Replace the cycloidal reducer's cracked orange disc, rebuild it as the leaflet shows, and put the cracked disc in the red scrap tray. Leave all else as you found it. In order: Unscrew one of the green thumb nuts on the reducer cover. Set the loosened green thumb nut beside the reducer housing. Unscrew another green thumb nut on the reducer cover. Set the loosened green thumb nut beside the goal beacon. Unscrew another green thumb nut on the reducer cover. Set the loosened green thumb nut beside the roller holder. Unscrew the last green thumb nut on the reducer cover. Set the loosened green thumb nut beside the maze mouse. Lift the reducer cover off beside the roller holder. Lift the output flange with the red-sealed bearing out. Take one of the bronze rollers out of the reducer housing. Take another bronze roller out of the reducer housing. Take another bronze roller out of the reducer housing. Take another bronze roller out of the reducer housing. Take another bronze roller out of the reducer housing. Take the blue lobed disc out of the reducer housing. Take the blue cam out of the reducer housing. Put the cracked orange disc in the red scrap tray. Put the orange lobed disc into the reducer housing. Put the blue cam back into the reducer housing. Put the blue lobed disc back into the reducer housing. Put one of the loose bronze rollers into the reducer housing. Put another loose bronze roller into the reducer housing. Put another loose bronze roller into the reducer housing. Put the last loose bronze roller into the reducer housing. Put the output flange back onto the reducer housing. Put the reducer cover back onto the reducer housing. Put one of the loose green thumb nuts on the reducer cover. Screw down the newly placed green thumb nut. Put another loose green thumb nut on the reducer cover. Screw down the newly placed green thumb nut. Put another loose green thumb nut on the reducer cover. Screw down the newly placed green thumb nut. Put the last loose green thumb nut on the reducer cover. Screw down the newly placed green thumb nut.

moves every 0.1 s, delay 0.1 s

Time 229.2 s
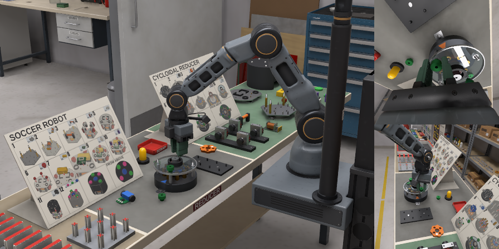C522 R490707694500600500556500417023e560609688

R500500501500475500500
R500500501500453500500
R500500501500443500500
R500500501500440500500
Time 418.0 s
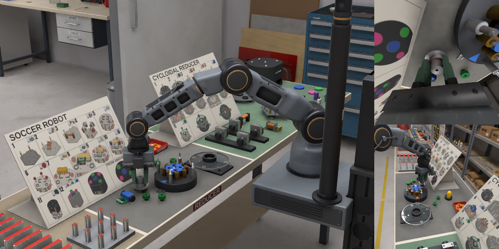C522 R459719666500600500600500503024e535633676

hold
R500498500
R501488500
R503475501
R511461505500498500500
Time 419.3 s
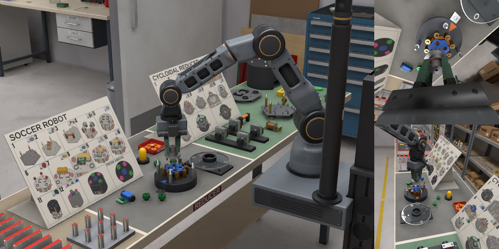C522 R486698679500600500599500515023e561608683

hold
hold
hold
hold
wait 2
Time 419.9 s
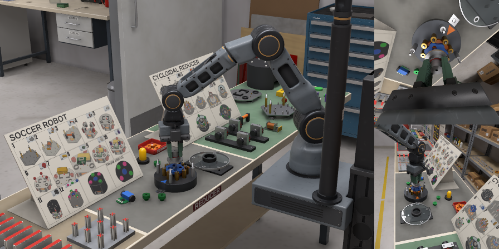C522 R487702679500600500599500515023e560609683

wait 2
R500506500
R500512500
R500510500
hold
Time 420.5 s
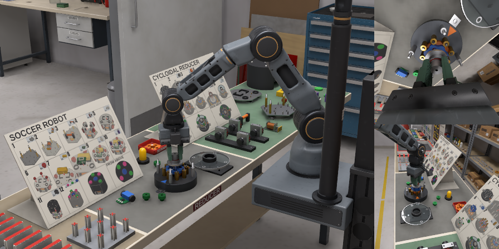C522 R487705679500600500599500515023e559610683

hold
hold
R501504500
R501507500
R500506500
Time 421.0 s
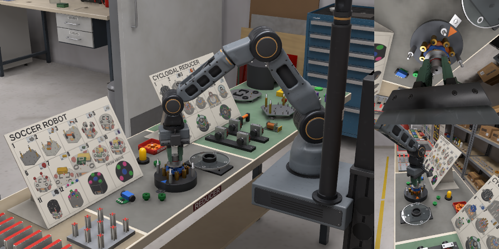C522 R487706679500600500599500515023e558610683

hold
hold
hold
R500502501
R500504501
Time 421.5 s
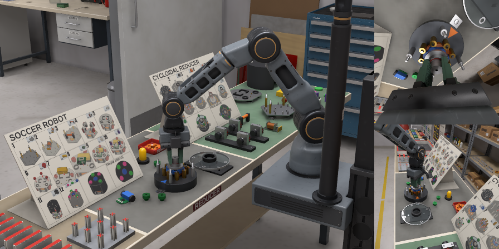C522 R487708679500600500599500515023e557611683

R500503500
hold
hold
R500501500500500500512
hold
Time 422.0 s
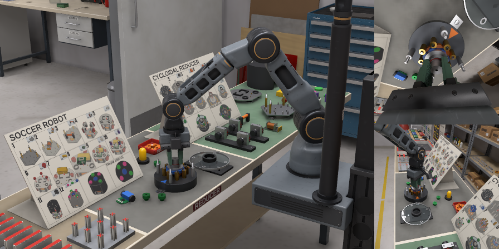C522 R487709680500600500599500515023e557611683

hold
hold
hold
hold
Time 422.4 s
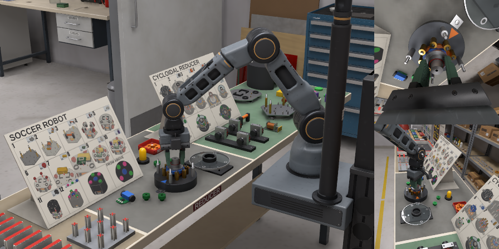C522 R487709680500600500599500515035e557611683

R500498500
R500490500
R501482501
R504483504
R510489510500501500525
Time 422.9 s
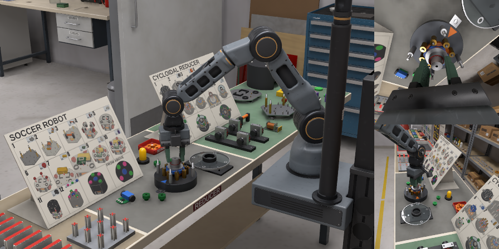C522 R487705680500600500599500515035e559610683

R520495522500502500500
R531499533500503500500
R539504542500505500500
R541508545500505500500
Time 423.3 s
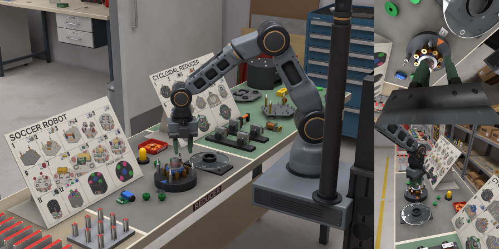C522 R496702689500600500599500512037e567605686

R540515543500505500500
R536522538500504500500
R525526527500503499500
R513525515
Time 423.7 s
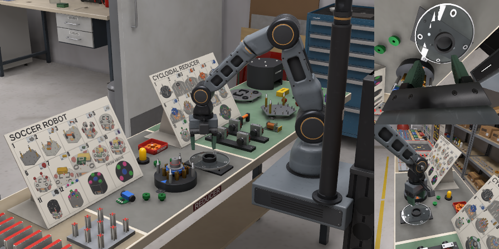C522 R513708707499600500600501505060e575602691

R505516506
R502505501501500500500
hold
R500500500
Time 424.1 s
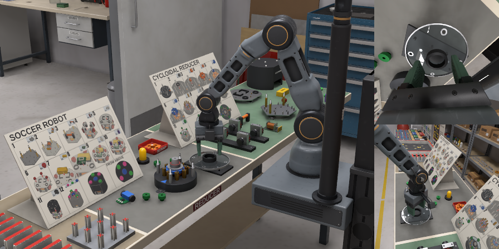C522 R516715711500600500600500504060e572604694

hold
hold
hold
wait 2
R500504500
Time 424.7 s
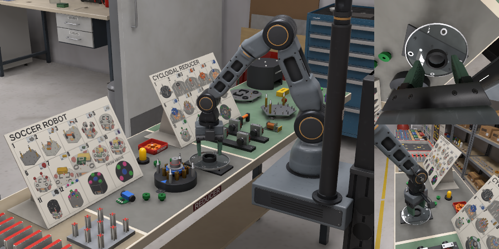C522 R516715711500600500600500504060e572604694

R500509500
R499512500
R500512500
R500508500
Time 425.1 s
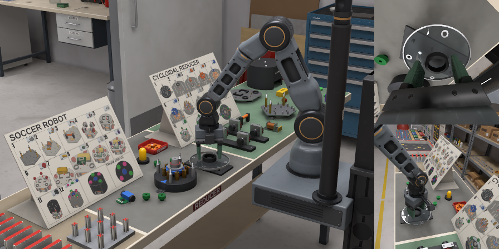C522 R516719711500600500600500504060e569605694

R500503500500500500482
hold
hold
hold
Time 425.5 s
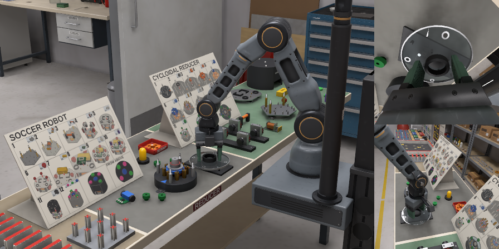C522 R516721711500600500600500504059e568605695

hold
hold
R500498500
R500489500
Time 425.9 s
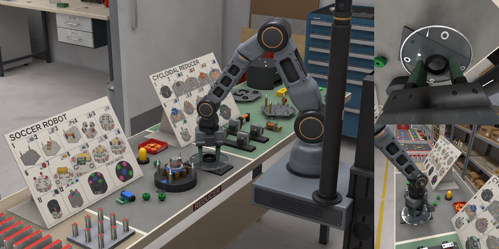C522 R516721711500600500600500504048e568605695

R498477498
R490465489500499500500
R481458479500498500500
R471461469500496500500
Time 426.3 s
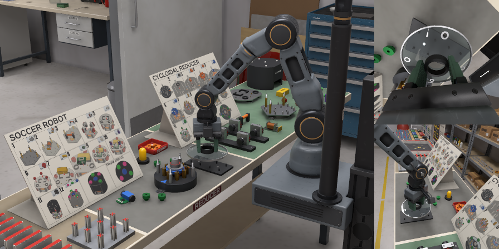C522 R513709708500600500600500505048e573603692

R464469462499495500500
R459479457499495500500
R458488455500495500500
R463499459500496500500
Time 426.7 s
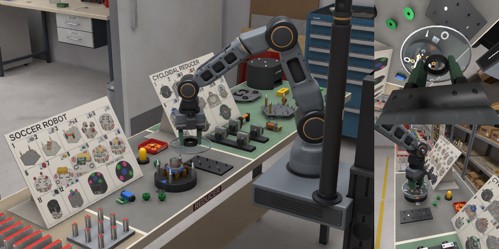C522 R497697691500600500599500512048e572603687

R471510468499497500500
R484517483499498501500
R494520494
R499513500
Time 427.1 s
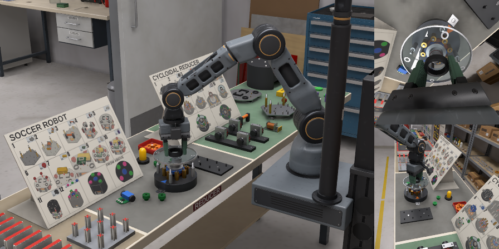C522 R487702679500600500599500516048e561608683

hold
hold
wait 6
R500500500
R500501500
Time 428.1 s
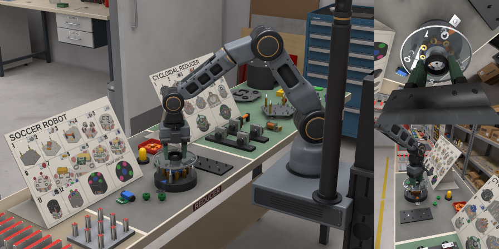C522 R487704680500600500599500516048e559609683

R500504500
R501505500
hold
R500500500
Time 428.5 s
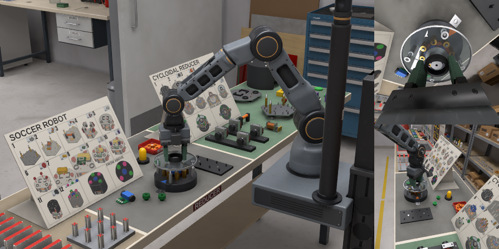C522 R487705680500600500599500516048e559610683

hold
hold
R500504500
R500508500
R500506500
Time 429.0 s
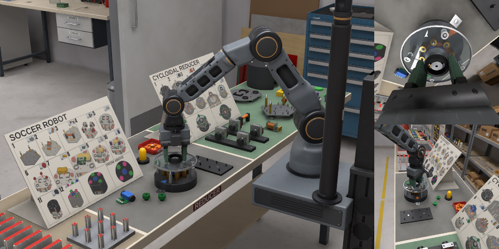C522 R487707680500600500599500516048e558610683

hold
hold
R500503500
R500506500
hold
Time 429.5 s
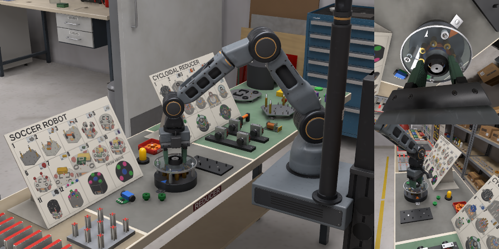C522 R487708679500600500599500516048e557611683

R500501500
hold
hold
R500501500500500500512
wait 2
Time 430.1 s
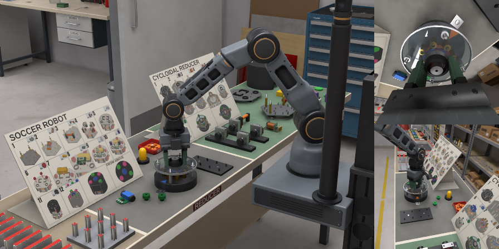C522 R487709679500600500599500516048e557611683

hold
hold
hold
R500495500
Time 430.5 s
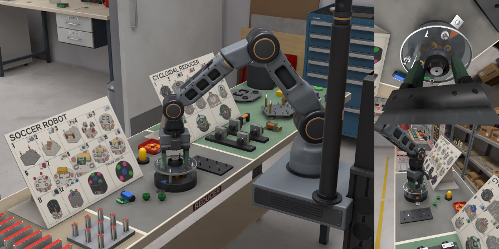C522 R487710679500600500599500516060e557611683

R500486500
R500478500
R499475499500498500500
R496475494500490500473
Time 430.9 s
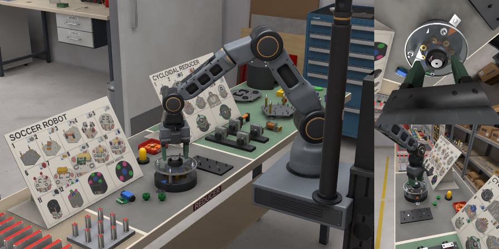C522 R487703679500600500599500516060e559609683

R490478487500476500500
R484485479500463500500
R479496474500454499500
R477505472500450499500
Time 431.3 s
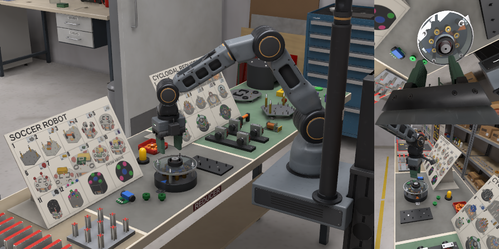C522 R482695673500600500583500555045e560609681

R477511471499448500500
R478517471499447500500
R478523471499448500500
R479531473499452501500
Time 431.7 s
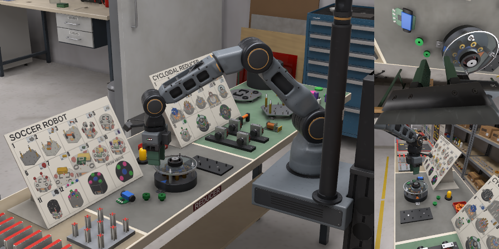C522 R472701660501600500519500598033e550617675

R482540476499458501500
R487541483500470500500
R493534491500484500500
R498522497500493501500
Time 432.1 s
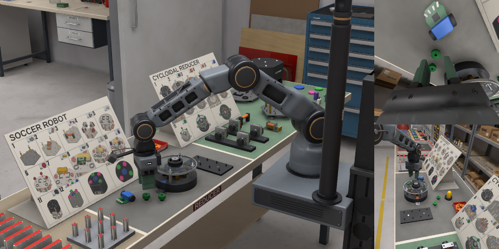C522 R465717651501600500465500594033e540629670

R500509500
hold
hold
hold
hold
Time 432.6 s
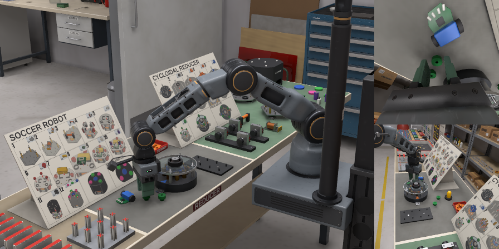C522 R465721650500600500462500593033e538632669

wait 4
R500508500
R500515500
R500512500
R500504500499500500485
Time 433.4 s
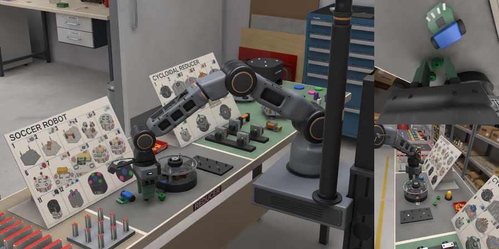C522 R465724650500600500462500593033e537633669

hold
hold
hold
hold
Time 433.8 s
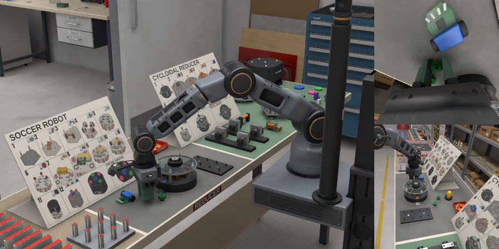C522 R465725650500600500462500593023e536634669

hold
R500498500
R501488501500499500500
R502476502500494500500
R506466504500478500500
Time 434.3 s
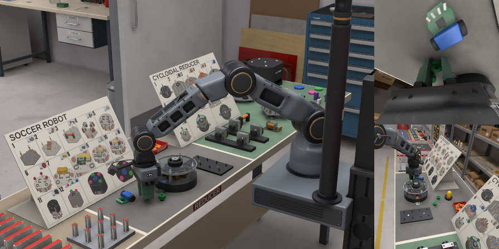C522 R465723650500600500462500592022e537633669

R509461507500461500500
R512465510500451500500
R514473511500446499500
R514481510500445499500
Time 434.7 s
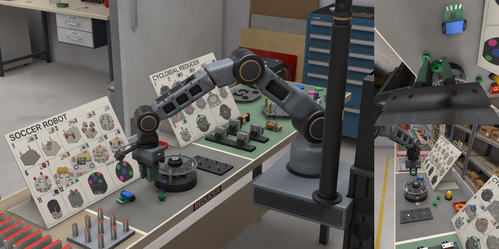C522 R468708653500600500422500562022e544623671

R513486510500445500500
R514489511500444500500
R514491511500444500500
R514493510499444500500
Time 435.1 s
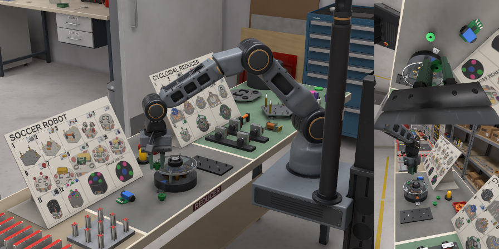C522 R474701658500600500401500483022e550617674

R513495510499445499500
R513498510500446499500
R513502510500447500500
R511510508500456500500
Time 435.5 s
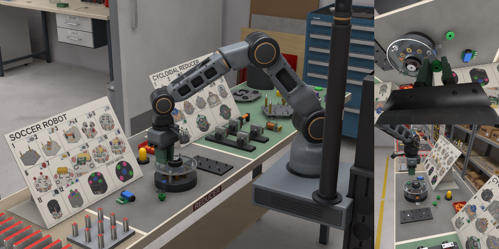C522 R480699662500600500446500416022e555612676

R508515505500469500500
R504512503500483500500
hold
hold
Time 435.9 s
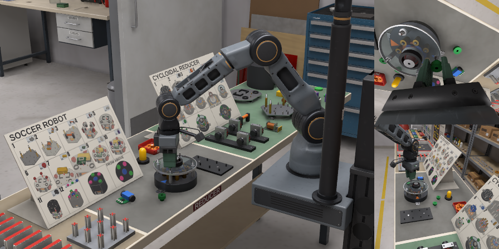C522 R484704665500600500492500400022e557611677

hold
R500500500
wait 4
R500503500
R500506500
R500505500
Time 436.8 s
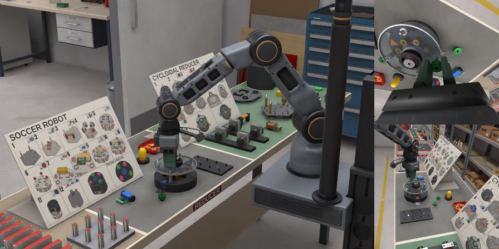C522 R484704665500600500493500400022e556612677

hold
hold
R500502500
R500505500500504500500
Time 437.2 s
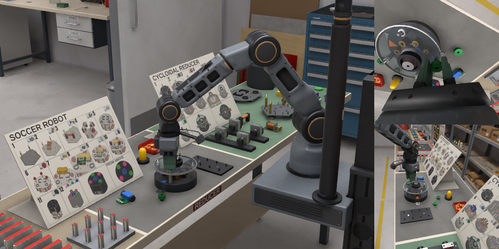C522 R484705665500600500493500400022e556612677

R500504500500524500500
R500501500500546500500
R500501500500557500500
R500501500500559500500
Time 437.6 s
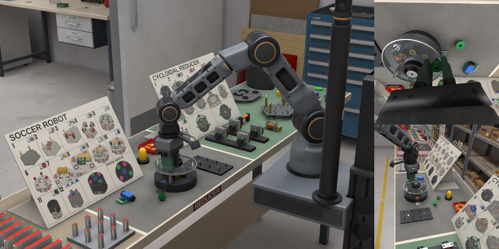C522 R484707665500600500448500414022e555612677

R500501500501559500500
R500501500501558500500
R500501500500558500500
R501501500500559500500
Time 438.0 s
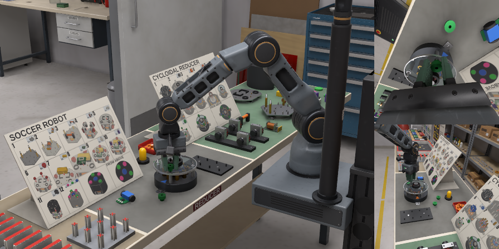C522 R484707665500600500401500486022e555612677

R501501500501560500500
R501501500501560500500
R501501500500559500500
R501501500500559500500
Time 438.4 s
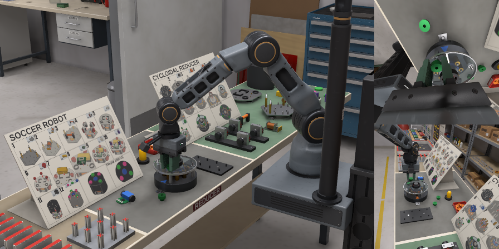C522 R483707665500600500428500569022e555612677

R501501500500559499500
R501501500500560499500
R501501500501559500500
R501501500501558500500
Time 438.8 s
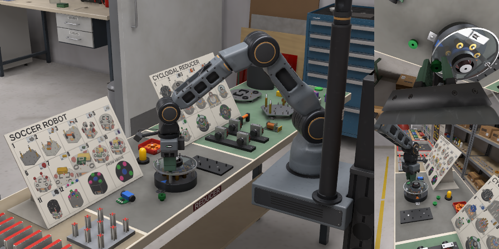C522 R483707665500600500509500600022e555612677

R501501500500559499500
R501501500500559499500
R501501500501558500500
R501501500501559500500
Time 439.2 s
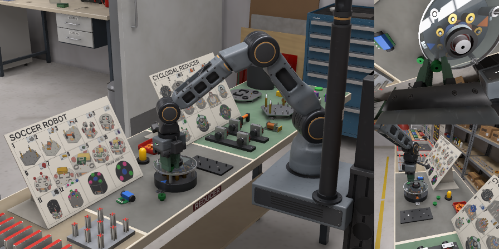C522 R483707665500600500583500556022e555612677

R501501500500559500500
R501501500500559500500
R501501499500559499500
R501501499500559500500
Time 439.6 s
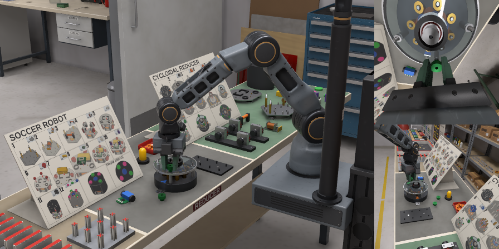C522 R484707665500600500596500471022e555612677

R500501500501559500500
R500501500501555499510
R500501500500535500507
hold
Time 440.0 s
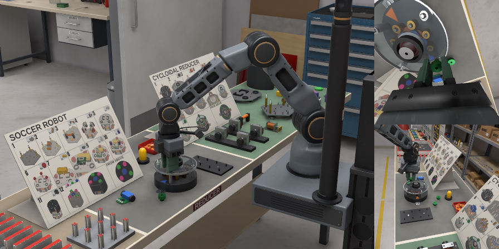C522 R484707665500600500543500410022e555613677

hold
hold
R500500500500500500500
R500499500500496500500
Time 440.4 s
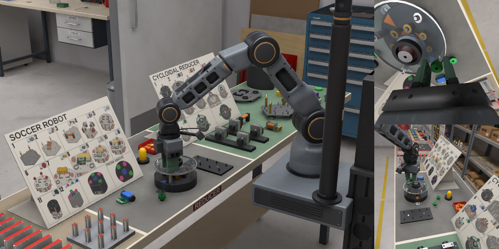C522 R484707665500600500539500408029e555613677

R500499500500475500500
R500500500500453500500
R500500500500443500500
R500500500499441500500
